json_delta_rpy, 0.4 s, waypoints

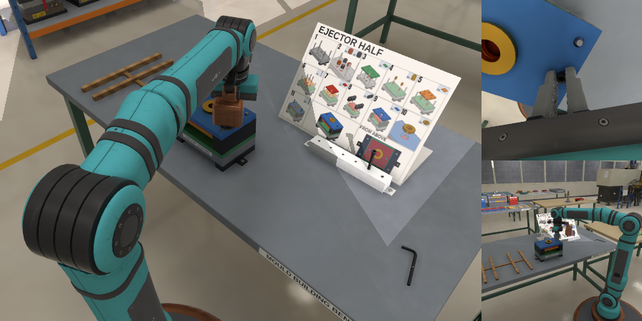R 448 326 141, 0 0 -100, 79 -61 0, 12. Base. Camera 25 -404 793, 38 62 -69, 86 -51 1

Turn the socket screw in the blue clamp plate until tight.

{"arm": {"position": {"x": 0.4, "y": -0.5, "z": 0.9}, "rotation": {"roll": 0.0, "pitch": 0.1, "yaw": 29.3}, "grip": 0.24}, "base": {"forward": 0.0, "left": 0.1, "turn_left": 0.0}}
